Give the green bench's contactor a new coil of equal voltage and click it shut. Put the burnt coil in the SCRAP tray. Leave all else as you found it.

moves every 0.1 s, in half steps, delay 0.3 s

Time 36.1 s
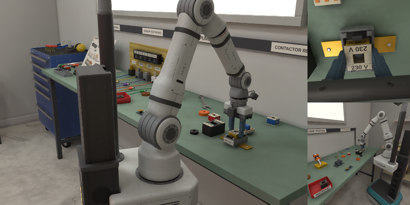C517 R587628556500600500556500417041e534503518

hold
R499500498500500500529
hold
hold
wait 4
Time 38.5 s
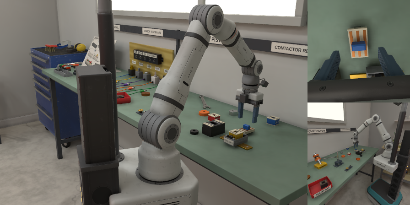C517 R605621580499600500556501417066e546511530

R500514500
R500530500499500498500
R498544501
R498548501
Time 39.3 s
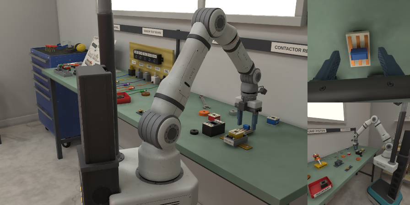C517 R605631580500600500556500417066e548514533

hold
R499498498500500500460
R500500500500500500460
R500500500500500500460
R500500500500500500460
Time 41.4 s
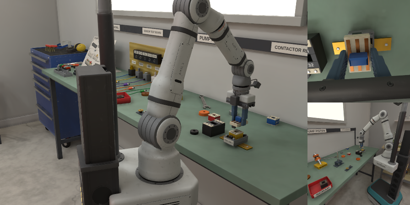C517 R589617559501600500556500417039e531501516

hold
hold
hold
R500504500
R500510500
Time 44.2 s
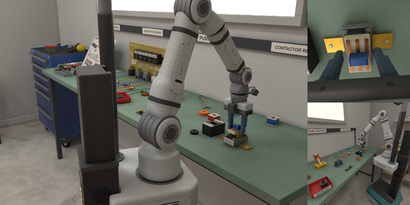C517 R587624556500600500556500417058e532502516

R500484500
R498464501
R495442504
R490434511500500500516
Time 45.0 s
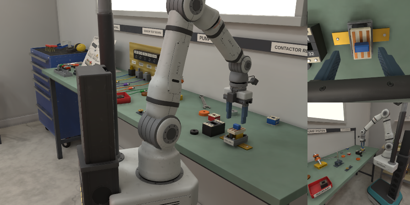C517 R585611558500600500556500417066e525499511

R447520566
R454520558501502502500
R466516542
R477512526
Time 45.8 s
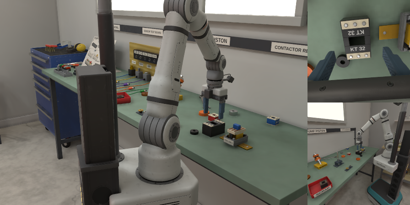C517 R566616581500600500555500416082e523501521

R503502501
R506514504
R510528507500498500500
R510540507
R506548504
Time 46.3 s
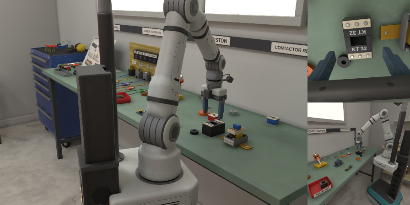C517 R566616582500600500555500416082e523501522

R503552501
R500552500
R500542500
R500530500
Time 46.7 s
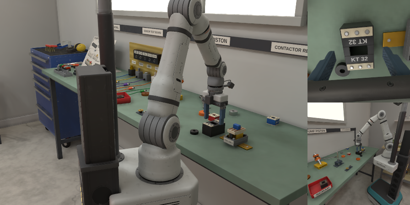C517 R568625583500600500556500417082e528504527

R499516498
hold
hold
R498498501500500500460
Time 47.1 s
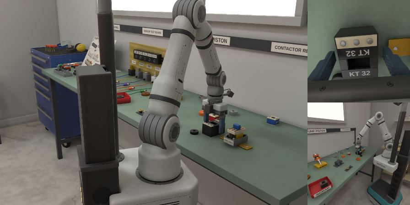C517 R568634583500600500556500417082e531507532

R498500501500500500460
R500500500500500500460
R500500500500500500460
R500500500500500500460
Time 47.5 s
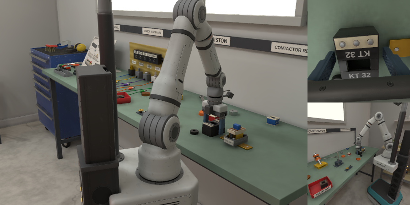C517 R568635583500600500556500417077e532507533

R500500500500500500460
R500500500500500500490
R500500500500500500490
R500500500500500500490
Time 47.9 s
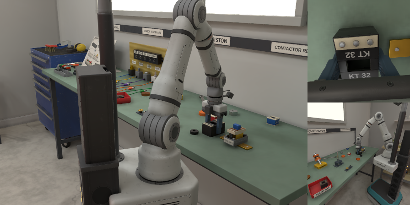C517 R568635583500600500556500417055e532507533

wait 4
R502478499
R503454497
R510428484
R523414468
R537416450
R545426435
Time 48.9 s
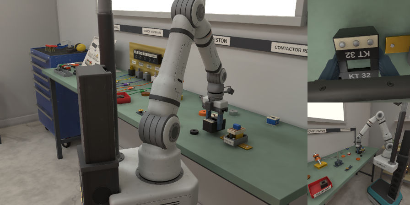C517 R569628582500600500556500417055e530505530

R553446423
R555466418
R549502429
R537534446
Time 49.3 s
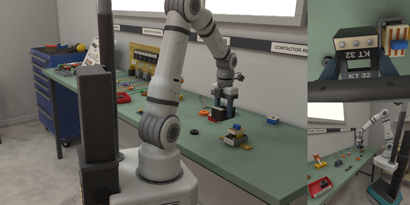C517 R577611570500600501556501417055e524500517

R520548471
R507540490
R499524498
hold
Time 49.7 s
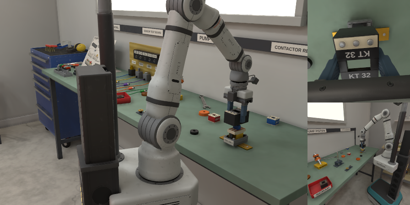C517 R586613556500600500556500417055e525499511

hold
hold
R500502500
R500506500
R498510501
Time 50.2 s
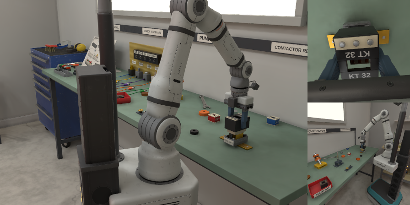C517 R587618556500600500556500417055e528500513

R498510501
R500510500
R500510500
R500510500
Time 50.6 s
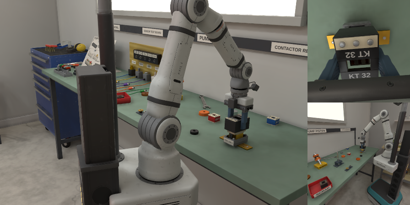C517 R586619556500600500556500417055e529501514

R500510500
R500510500
R500510500
R500510500
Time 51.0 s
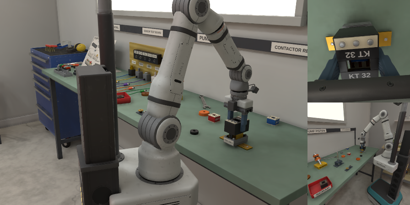C517 R586622556500600500556500417055e530501515

R500510500
R500510500
R500510500
R500510500
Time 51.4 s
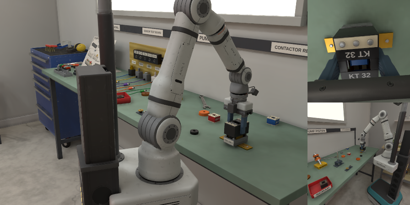C517 R586624556500600500556500417055e532502516

R500512500
R498510501
R498516501
R498520501
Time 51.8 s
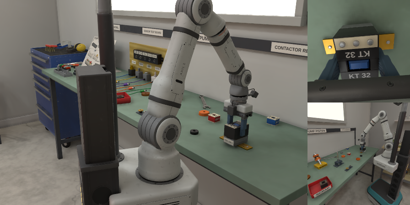C517 R586626556500600500556500417055e533503517

R498526501
R498530501
R501500502
hold
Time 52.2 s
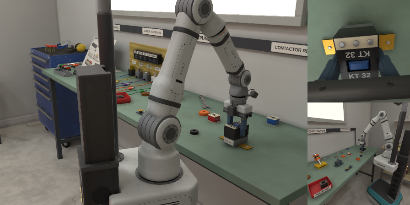C517 R586627556501600500556500417055e533502517

hold
hold
hold
hold
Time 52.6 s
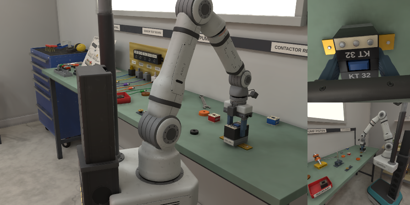C517 R586627556500600500556500417055e533503517

R499498503
R499496503
hold
hold
hold
R500498500500500500500
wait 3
R500500500500500500526
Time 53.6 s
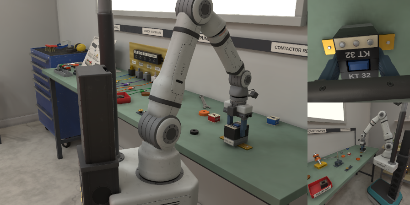C517 R586627556500600500556500417055e533502517

hold
hold
hold
hold
hold
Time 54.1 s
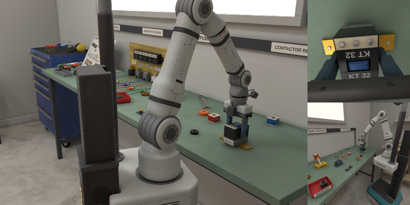C517 R586627556500600500556500417068e533502517

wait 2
R498482501
R499462503
R501442502
R499428498
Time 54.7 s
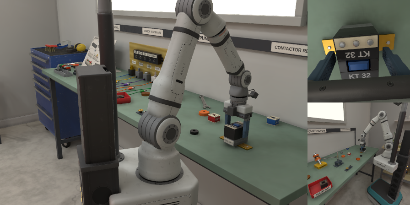C517 R586627556500600500556500417081e533502517

R487420491
R475420483
R465430476
R461446472
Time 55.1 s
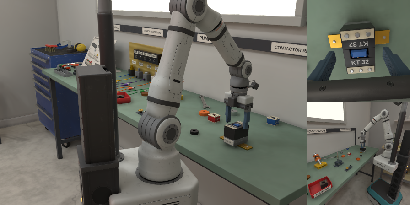C517 R586615556500600500556500417081e527500512

R468464477
R478476486
R489490494
hold
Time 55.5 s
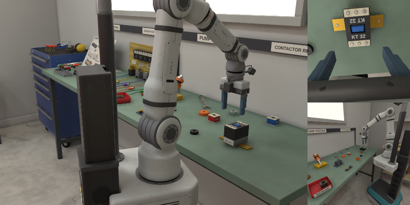C517 R579600551500600500556500417081e513497502

R500500500
hold
R500498500500502500500
hold
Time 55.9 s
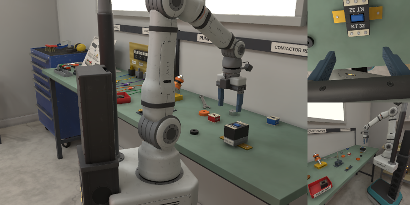C517 R576597549500600500556500417081e510496499

R500500500
hold
hold
hold
hold
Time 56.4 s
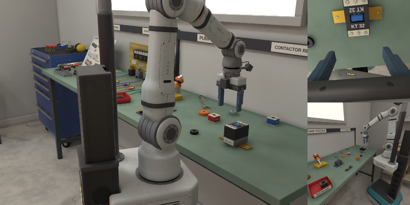C517 R576597549500600500555500416081e510496499

hold
hold
hold
hold
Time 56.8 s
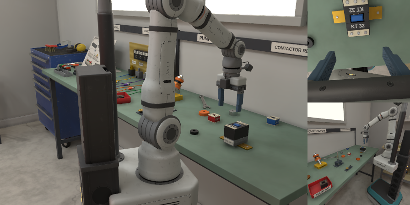C517 R576597549500600500555500416081e510496499

hold
hold
hold
hold
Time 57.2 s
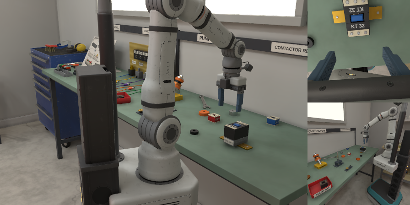C517 R576597549500600500555500416081e510496499

done
